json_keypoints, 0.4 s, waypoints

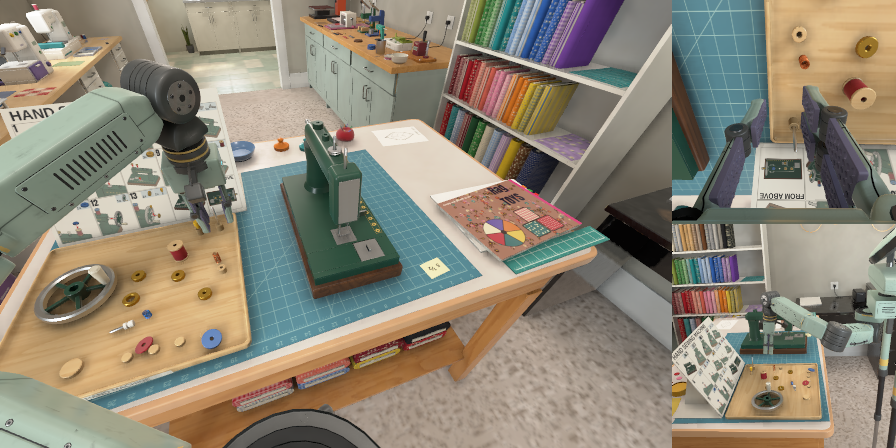R 703 81 114, 11 0 -99, -4 100 0, 33. Base. Head -17 43. Camera 235 -25 482, 70 -22 -68, -30 -96 0
{"arm": {"points": [689.3, 80.7, 233.0, 703.8, 54.3, 113.8, 701.5, 107.5, 113.6]}, "base": [0.0, 0.0, 0.000], "head": [-0.300, 0.752]}

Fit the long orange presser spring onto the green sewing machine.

{"arm": {"points": [668.9, 104.8, 197.7, 683.7, 78.6, 78.5, 683.7, 131.9, 78.7]}, "base": [-0.1, 0.2, 0.000]}
